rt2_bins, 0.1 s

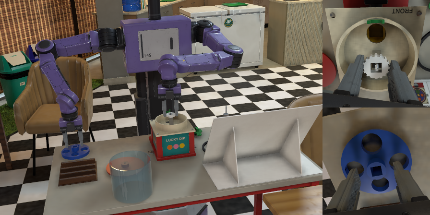R 362 -452 48, 0 0 -100, 2 100 0, 54. L 460 -28 177, 0 0 -100, 21 98 0, 40. Base. Camera 1896 -327 770, -92 17 -36, 20 98 -5

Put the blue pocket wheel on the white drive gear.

0 128 127 126 128 128 128 109 128 128 122 128 128 128 175 128 128 128
